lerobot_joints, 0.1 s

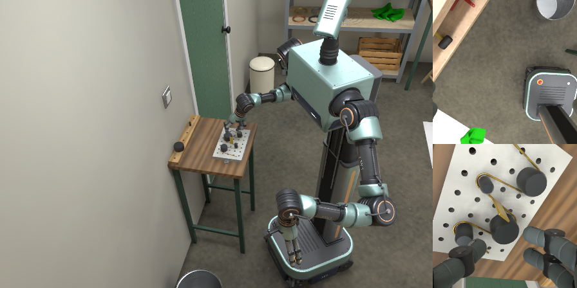R joints -24 19 132 -3 -98 15, 328 -352 126, 20 -31 -93, 97 -8 23, 35, tips 0 -26 145, 12 25 146, -12 25 146. L joints 13 51 110 57 -115 107, 433 424 271, 0 0 -100, 0 -100 0, 126, tips 0 75 145, 12 -74 147, -12 -74 147. Torso joints 886. Base. Camera 765 957 1376, -18 -69 -70, -94 34 -9
{"right_j1.pos": -24.0, "right_j2.pos": 18.6, "right_j3.pos": 131.7, "right_j4.pos": -2.8, "right_j5.pos": -97.5, "right_j6.pos": 15.1, "right_grip.pos": 27, "right_thumb_x.pos": 0.0, "right_thumb_y.pos": -26.4, "right_thumb_z.pos": 145.5, "right_index_x.pos": 11.5, "right_index_y.pos": 25.2, "right_index_z.pos": 146.2, "right_middle_x.pos": -11.5, "right_middle_y.pos": 25.4, "right_middle_z.pos": 146.5, "left_j1.pos": 13.1, "left_j2.pos": 51.2, "left_j3.pos": 110.4, "left_j4.pos": 57.1, "left_j5.pos": -115.1, "left_j6.pos": 107.5, "left_grip.pos": 100, "left_thumb_x.pos": 0.0, "left_thumb_y.pos": 75.1, "left_thumb_z.pos": 145.4, "left_index_x.pos": 11.5, "left_index_y.pos": -74.1, "left_index_z.pos": 146.5, "left_middle_x.pos": -11.5, "left_middle_y.pos": -74.1, "left_middle_z.pos": 146.5, "t1.pos": 885.9, "forward.pos": 0.0, "left.pos": 0.0, "turn_left.pos": 0.0}

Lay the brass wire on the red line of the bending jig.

{"right_j1.pos": -24.2, "right_j2.pos": 19.4, "right_j3.pos": 136.7, "right_j4.pos": -2.3, "right_j5.pos": -102.5, "right_j6.pos": 15.5, "right_grip.pos": 28, "right_thumb_x.pos": 0.0, "right_thumb_y.pos": -26.1, "right_thumb_z.pos": 145.4, "right_index_x.pos": 11.5, "right_index_y.pos": 25.3, "right_index_z.pos": 146.1, "right_middle_x.pos": -11.5, "right_middle_y.pos": 25.7, "right_middle_z.pos": 146.4, "left_j1.pos": 13.2, "left_j2.pos": 51.1, "left_j3.pos": 110.4, "left_j4.pos": 57.0, "left_j5.pos": -115.2, "left_j6.pos": 107.5, "left_grip.pos": 100, "left_thumb_x.pos": 0.0, "left_thumb_y.pos": 75.1, "left_thumb_z.pos": 145.4, "left_index_x.pos": 11.5, "left_index_y.pos": -74.1, "left_index_z.pos": 146.5, "left_middle_x.pos": -11.5, "left_middle_y.pos": -74.1, "left_middle_z.pos": 146.5, "t1.pos": 885.9, "forward.pos": -0.1, "left.pos": -0.1, "turn_left.pos": 0.0}
